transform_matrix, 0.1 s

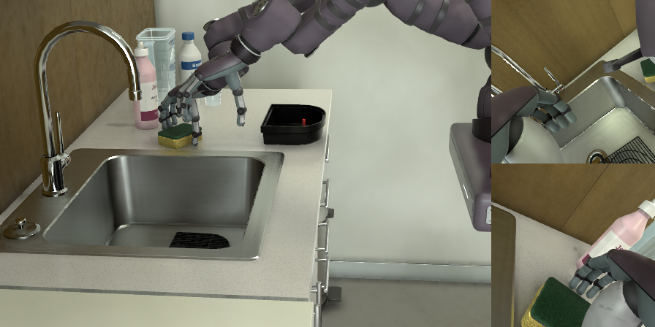R 826 -172 876, 19 -13 -97, 81 -54 23, 81, tips 15 -6 140, 21 90 141, 4 90 141, -13 91 136, -27 94 121. L 695 72 994, 10 -1 -99, -99 4 -10, 92, tips 15 12 140, 21 -95 141, 4 -95 141, -12 -96 136, -27 -98 121. Camera 413 1618 1486, 13 -93 -36, -99 -13 -3
right matrix: 0.558 0.809 0.188 0.826 0.830 -0.543 -0.126 -0.172 0.000 0.226 -0.974 0.876; gripper: 0.081; thumb: 0.015 -0.006 0.140; index: 0.021 0.090 0.141; middle: 0.004 0.090 0.141; ring: -0.013 0.091 0.136; little: -0.027 0.094 0.121
left matrix: -0.039 -0.994 0.102 0.695 -0.999 0.039 -0.007 0.072 0.003 -0.102 -0.995 0.994; gripper: 0.092; thumb: 0.015 0.012 0.140; index: 0.021 -0.095 0.141; middle: 0.004 -0.095 0.141; ring: -0.012 -0.096 0.136; little: -0.027 -0.098 0.121

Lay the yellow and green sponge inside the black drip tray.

right matrix: 0.557 0.808 0.190 0.827 0.830 -0.542 -0.128 -0.172 -0.001 0.229 -0.973 0.875; gripper: 0.083; thumb: 0.016 -0.008 0.139; index: 0.021 0.091 0.141; little: -0.027 0.094 0.120
left matrix: -0.038 -0.994 0.102 0.695 -0.999 0.038 -0.007 0.072 0.003 -0.102 -0.995 0.994; ring: -0.012 -0.097 0.136; little: -0.027 -0.097 0.121
